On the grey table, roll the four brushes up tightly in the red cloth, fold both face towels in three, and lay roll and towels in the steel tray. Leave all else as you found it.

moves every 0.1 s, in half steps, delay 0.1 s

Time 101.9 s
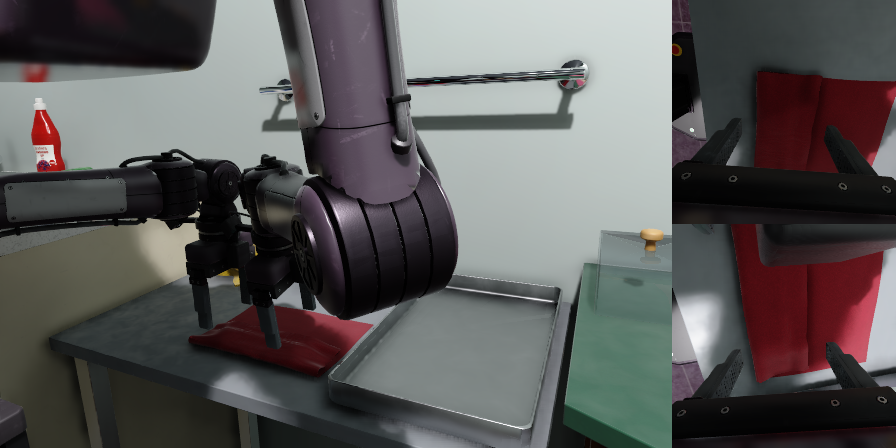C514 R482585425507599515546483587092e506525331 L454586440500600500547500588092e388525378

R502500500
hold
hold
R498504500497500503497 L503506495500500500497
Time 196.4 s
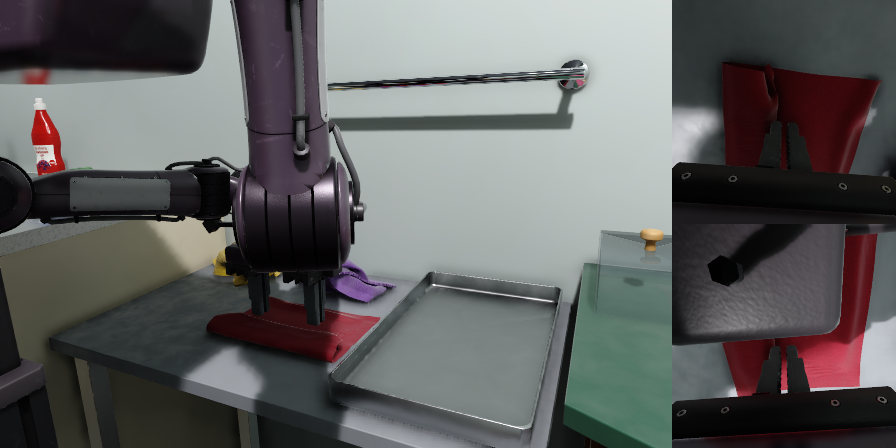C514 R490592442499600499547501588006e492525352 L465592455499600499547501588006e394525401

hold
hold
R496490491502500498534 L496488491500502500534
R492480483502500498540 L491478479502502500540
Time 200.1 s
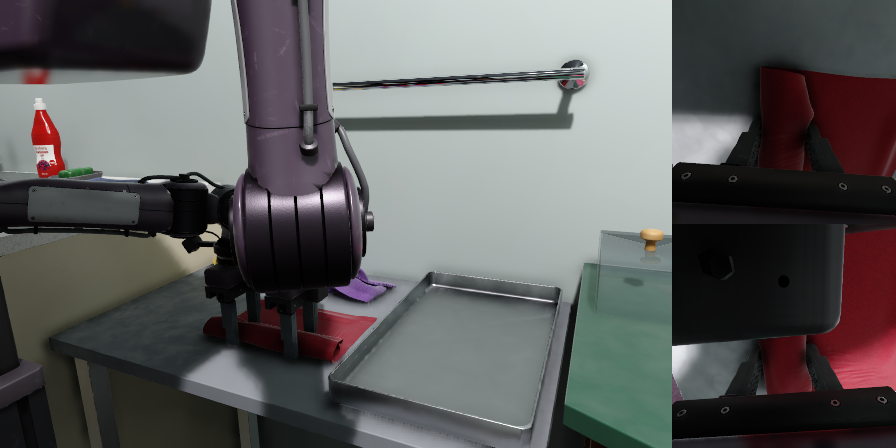C514 R484597430500600500547500588047e493525342 L459597443501600499547500589048e385525394

R500494502 L500496500
R500484500500500498500 L500484500
R500472500 L500472500
R501462504498500500500 L501460504498500500500
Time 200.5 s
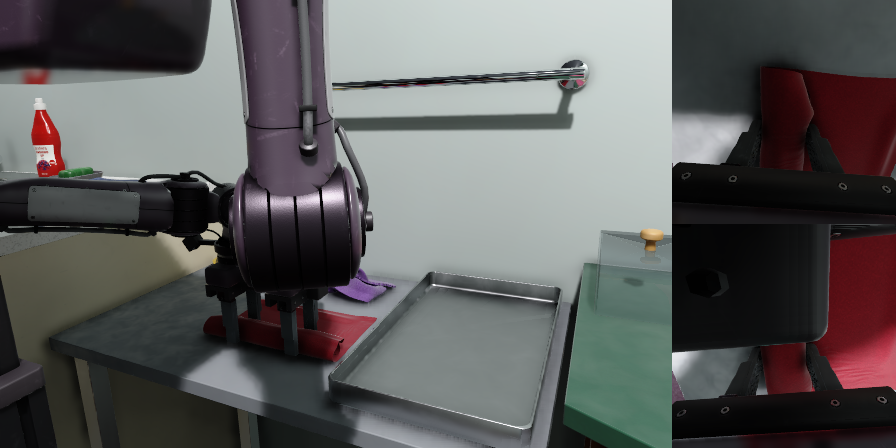C514 R484596431500600500547500588047e493525342 L459596444500600500547500588048e385525395

R504456507497500503460 L504454509497502503460
R511462524497500503500 L513462524497502503500
R519476541495500503500 L521476540497500503500
R525492550495500503500 L525494548495498503500
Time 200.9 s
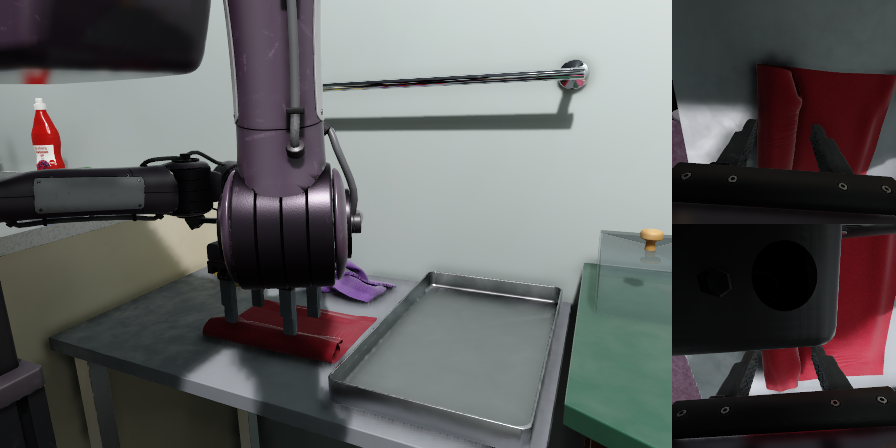C514 R485587433499600498547502588059e491525345 L461587446499600499547502588054e388525395

R522508546493500504500 L522508546493500504500
R515524530493500504500 L515522530493500504500
R507532515495500503500 L507532515493500504500
R503534503496500501500 L501536504
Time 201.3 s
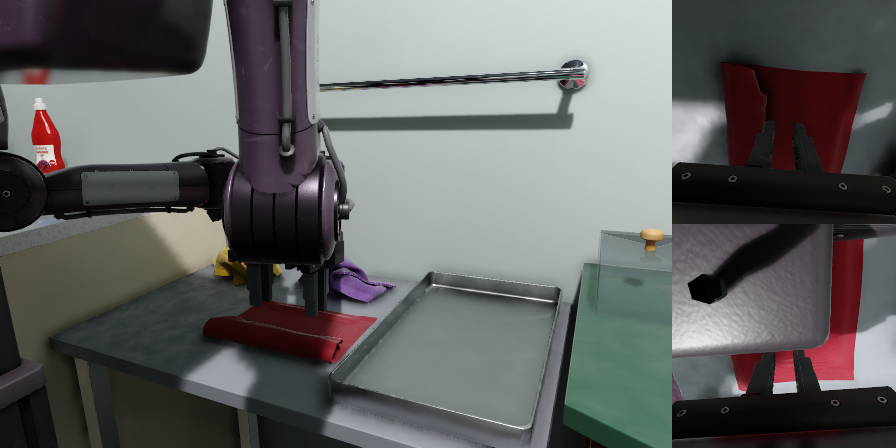C514 R490589443496600492547509588019e489525357 L466589456496600493547508588020e398525402

R500532498 L500532498
R499524496 L500524498
R500514498 L500514498
R500506500 L500506498
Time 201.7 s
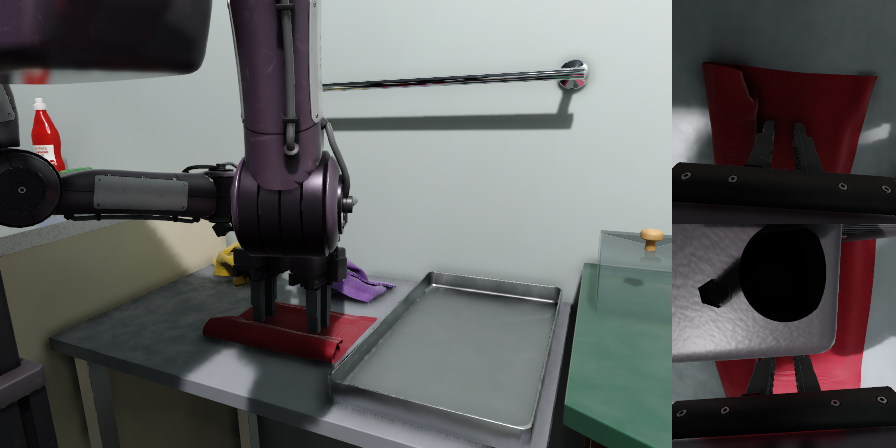C514 R490596443495599490547511588019e490524360 L466596456495599491547510588020e400525404

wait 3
R500500498 L498500498
R500502498 L498502498
hold
L500502498
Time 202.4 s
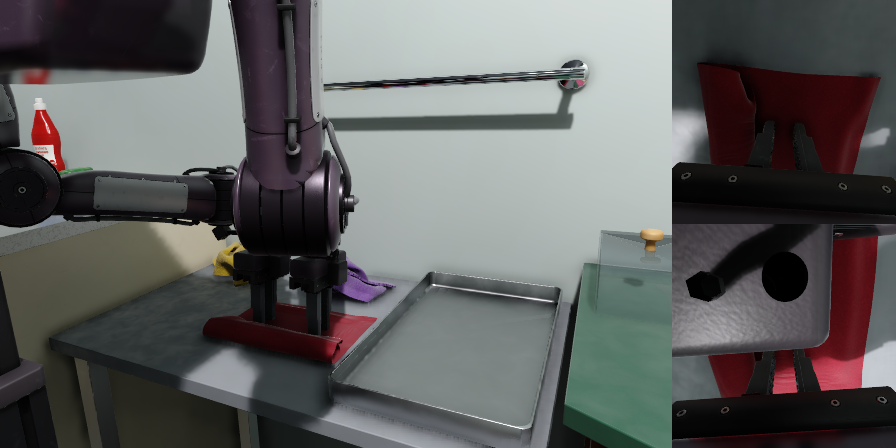C514 R491597444495599490547511588019e490524360 L466597456495600491547510588020e400525404

R500502498
R500502498500500500507 L500502498500500500507
hold
R500502498502500500513 L498502498500500500513
L498502498502500500500
R498502498502500500520 L498502498502500500519
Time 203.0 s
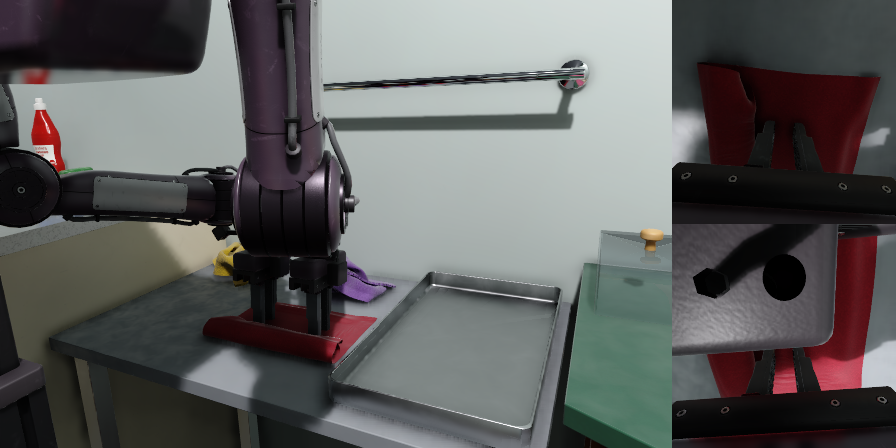C514 R491597444495600491547510588019e491524360 L466597457495600492547510588020e400525404

R498502498502500498500 L498502498502500500500
R500500498502500498525 L500502500502500500507
R502502498502500500500
R500502498502500500507 L498502500502500500507
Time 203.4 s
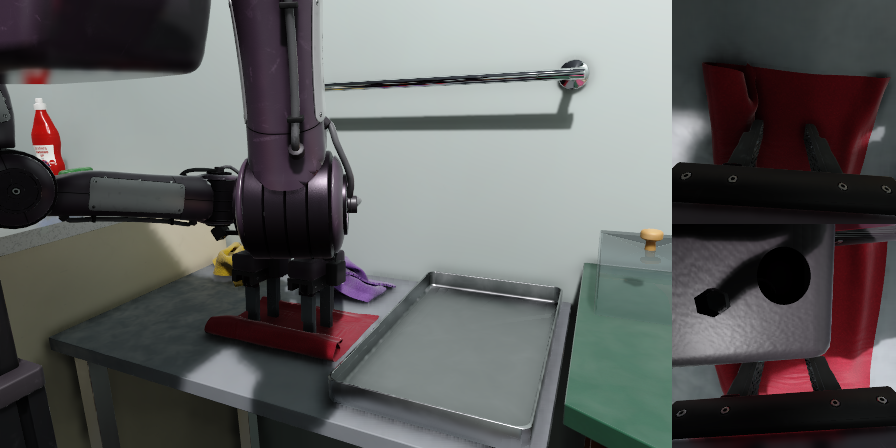C514 R490597444497600493547508588045e491525359 L466597456496600494547508588045e399525404

R500502498502500500500
R500502498502500500500 L498500498502500500500
hold
hold
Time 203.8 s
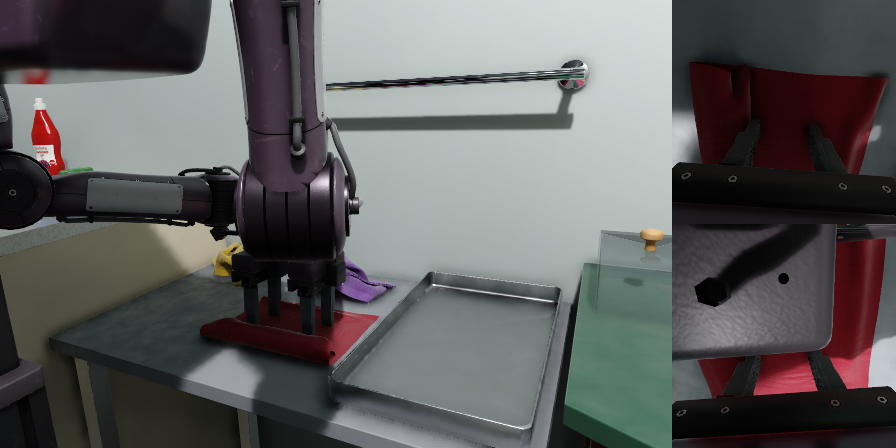C514 R490597444497600495547506588052e491525358 L466597456496600495547506588052e398525404

hold
hold
hold
R502492502500500498500 L500492500500500498500
R505480505502500498508 L500480502500498498508
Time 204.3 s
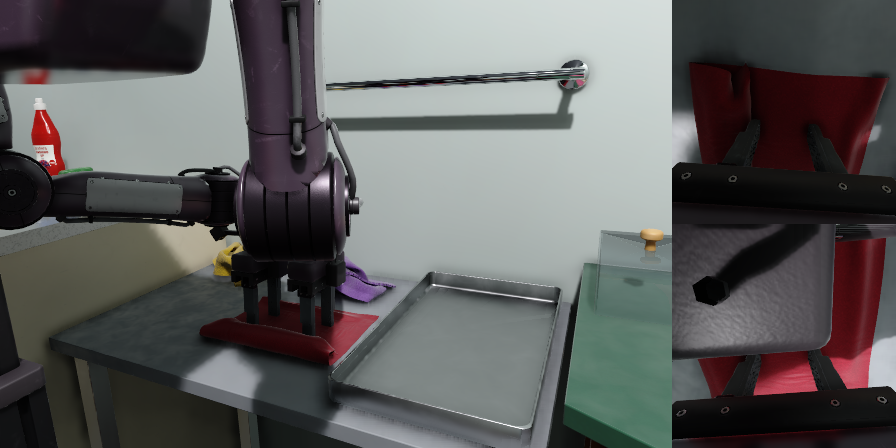C514 R490597444497600495547506588052e491525358 L466597456496600495547506588052e398525404

R502464502504500499500 L499464496502498498500
R495454489504500499534 L495454489503500497534
R485460470505500497500 L485460470507500496500
R478474454507500496500 L478472456507500496500
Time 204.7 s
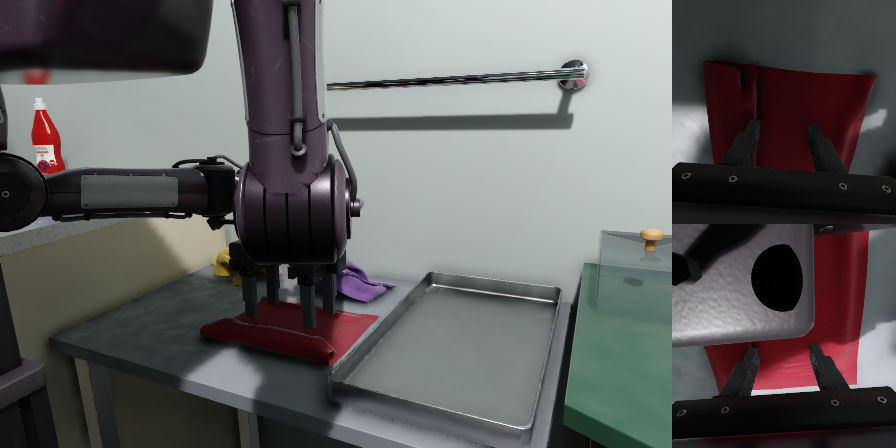C514 R491591444498600497547504588063e491525356 L465590456498600496547504588059e396525401

R474490446 L474490446
R474504446 L473504444502500500500
R478518458 L478520458
R485528470 L486528472
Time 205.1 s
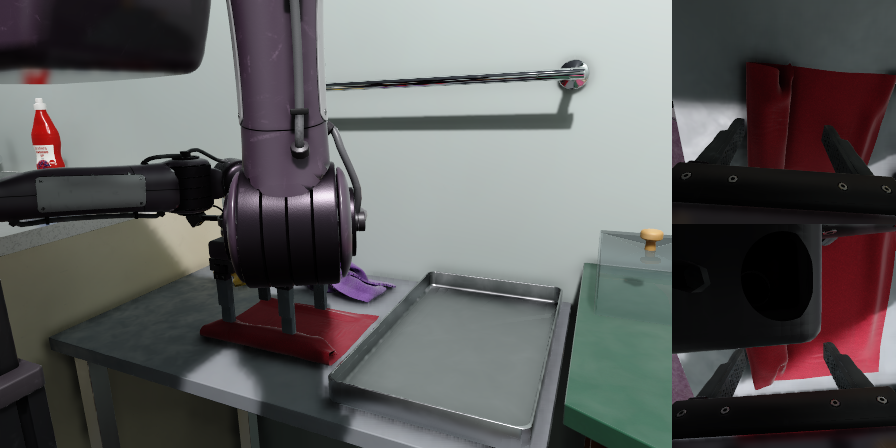C514 R486588433500600500547500588086e492525343 L460587445500600500547500589086e386525394

R493534485 L493534485
R499534494 L496534493
R500528500 L500528498
R500520500 L500520500
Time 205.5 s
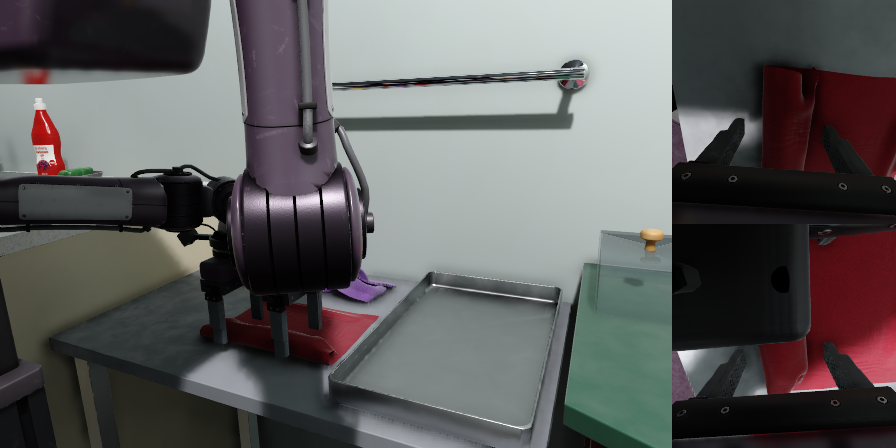C514 R484595429500600500547500588086e493525341 L458594441500600500547500589086e383525393

hold
R500502498
hold
L500500498
